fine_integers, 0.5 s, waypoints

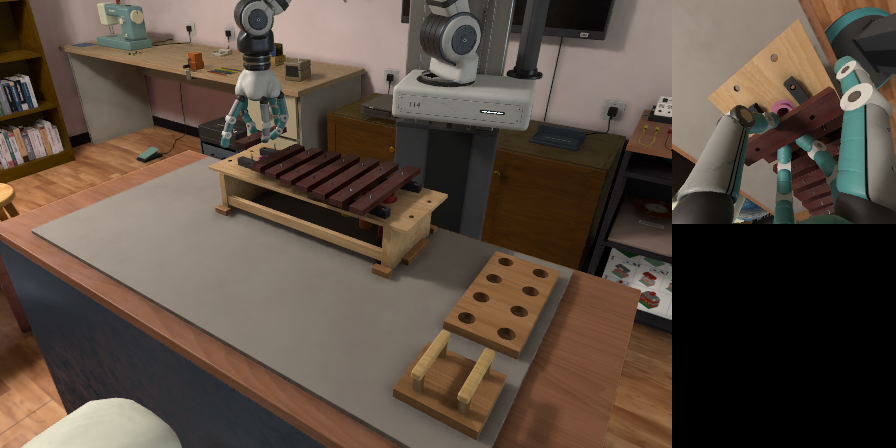R 382 -359 192, 0 -1 -100, 23 97 -1, 30, tips 0 -22 146, 89 -29 145, 13 19 146, -13 19 146, -90 -29 145. Base. Camera 1327 190 571, -81 -31 -50, -36 93 0
38203,-35869,19160,-3659,-31194,201,3023,0,-2240,14619,8874,-2878,14513,1336,1926,14605,-1334,1936,14564,-8975,-2881,14506,0,0,0

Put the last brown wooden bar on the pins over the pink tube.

38451,-35431,17741,-3687,-31176,111,1520,0,-1193,14110,8978,-2927,14497,1335,1025,14205,-1334,1035,14264,-9002,-2896,14500,-8,-83,-1
